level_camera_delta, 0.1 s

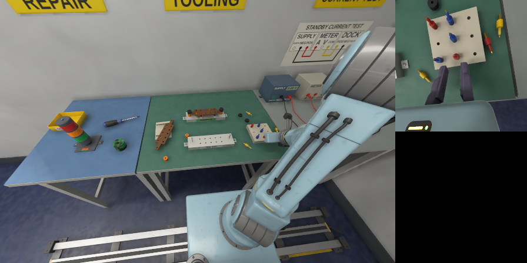R 372 517 403, -7 76 64, 100 1 10, 24. Base. Camera 585, 0 77 64, 100 0 0

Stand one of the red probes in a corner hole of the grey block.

R496521517500500500500
